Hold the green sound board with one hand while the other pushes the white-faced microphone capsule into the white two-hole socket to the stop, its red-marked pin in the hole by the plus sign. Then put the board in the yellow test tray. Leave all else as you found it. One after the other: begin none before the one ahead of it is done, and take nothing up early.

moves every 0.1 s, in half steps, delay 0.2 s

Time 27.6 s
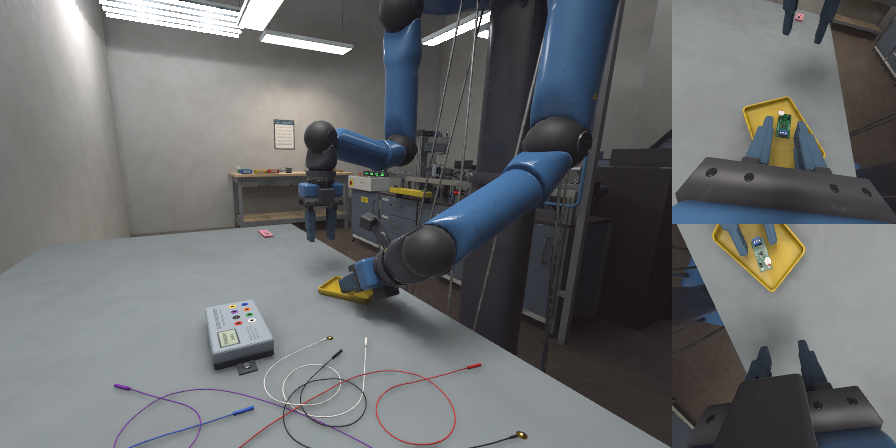C511 R492547433500600500409500458040e548493491 L508563403456552573585500552031e596493393

L505468494
L509454487
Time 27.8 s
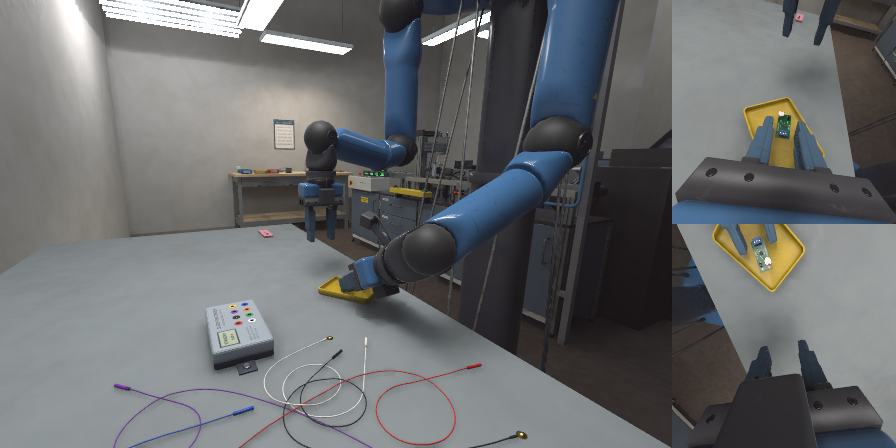C511 R492547433500600500409500458040e548493491 L508561403456552573585500552031e597493393

L519444470
L527438455
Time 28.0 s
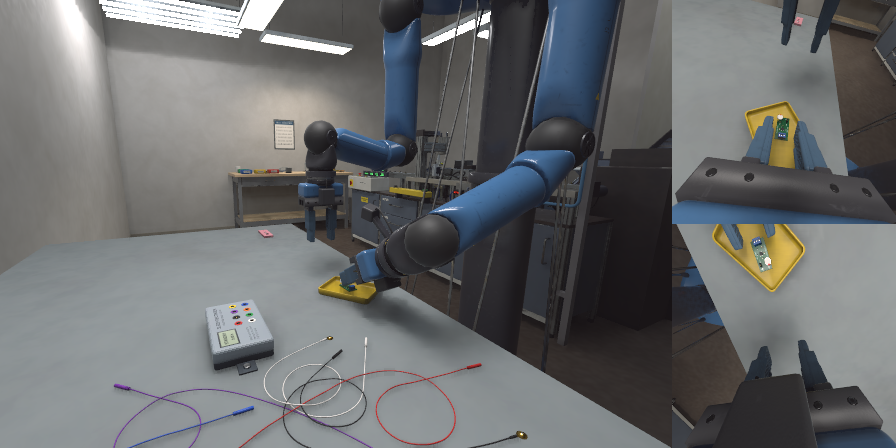C511 R492547433500600500409500458040e548493491 L509557402456552573585500552031e598493394

L534444443
L539454438
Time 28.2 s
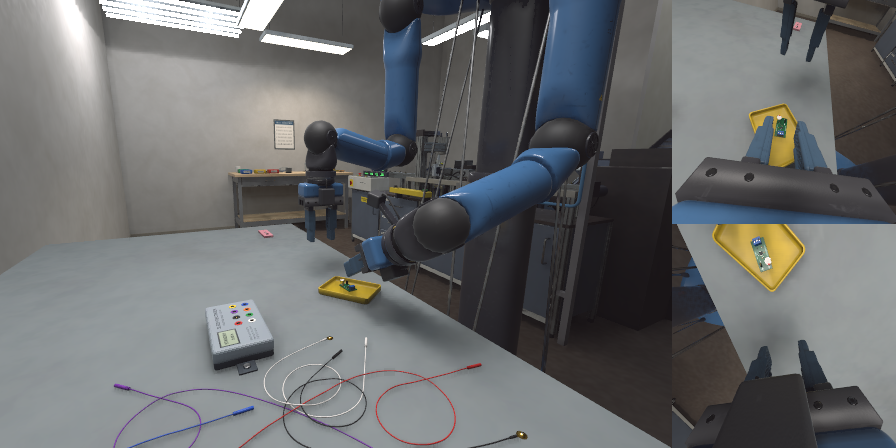C511 R492547433500600500409500458040e548493491 L511551398455552573585500552031e601493395

L534468447
L524480460
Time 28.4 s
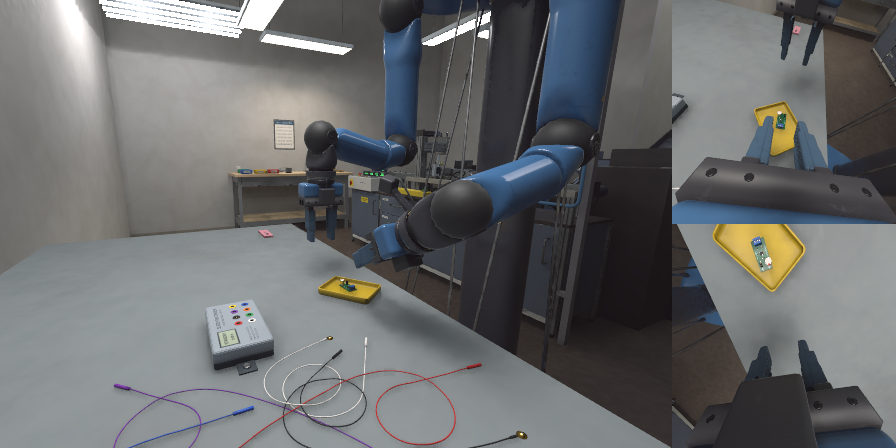C511 R492547433500600500409500458040e548493491 L517543390455552573585500552031e603493396

L512490479
L503498494
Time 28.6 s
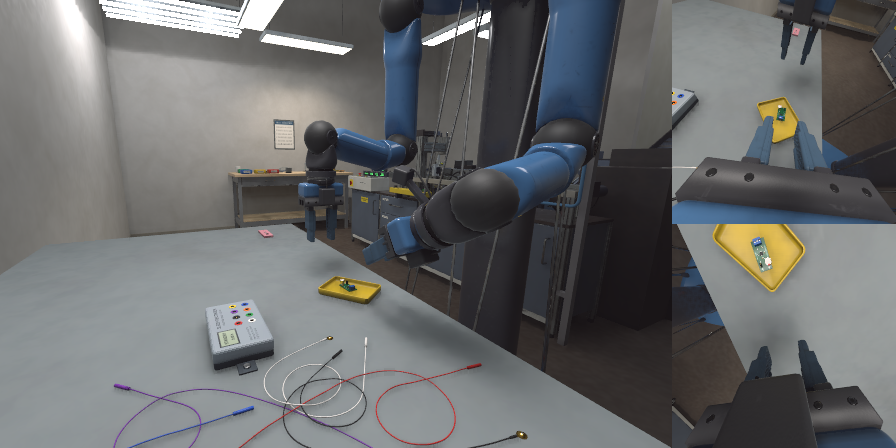C511 R492547433500600500409500458040e548493491 L519541386455552573585500552031e603493397

L500500500
hold
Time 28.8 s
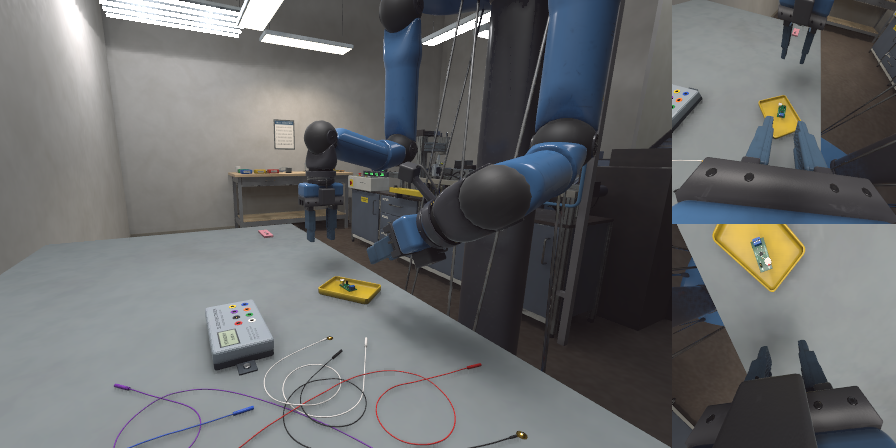C511 R492547433500600500409500458040e548493491 L520541384455552573585500552031e602493396

hold
hold
